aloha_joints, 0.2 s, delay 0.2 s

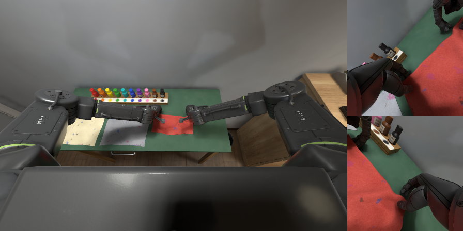R joints 69 27 -123 95 14 -53 107, 476 -90 815, 0 0 -100, 99 11 0, 18, tips 12 24 105, 20 55 106, 5 55 105, -8 34 55, -18 33 48. L joints 64 32 -116 95 12 -49 96, 478 93 816, 0 -1 -100, -98 21 0, 17, tips 12 -24 105, 20 -54 105, 5 -54 105, -8 -34 54, -18 -33 49. Torso joints 842. Base. Head 0 62. Camera 119 0 1493, 47 0 -88, 0 -100 0
[1.121, 0.551, -2.026, 1.656, 0.216, -0.857, 1.677, 0.21, 0.012, -0.024, 0.105, 0.020, -0.054, 0.105, 0.005, -0.054, 0.105, -0.008, -0.034, 0.054, -0.018, -0.033, 0.049, 1.197, 0.478, -2.145, 1.656, 0.248, -0.930, 1.865, 0.23, 0.012, 0.024, 0.105, 0.020, 0.055, 0.106, 0.005, 0.055, 0.105, -0.008, 0.034, 0.055, -0.018, 0.033, 0.048, 0.842, 0.000, 0.000, 0.000, 0.002, 1.082]

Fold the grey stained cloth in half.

[1.134, 0.556, -2.023, 1.666, 0.231, -0.859, 1.667, 0.33, 0.012, -0.020, 0.105, 0.020, -0.059, 0.105, 0.005, -0.059, 0.105, -0.008, -0.034, 0.055, -0.018, -0.033, 0.049, 1.209, 0.482, -2.141, 1.667, 0.261, -0.934, 1.855, 0.33, 0.012, 0.019, 0.105, 0.020, 0.059, 0.106, 0.005, 0.059, 0.105, -0.008, 0.034, 0.055, -0.018, 0.033, 0.049, 0.842, 0.000, 0.000, 0.000, 0.001, 1.082]
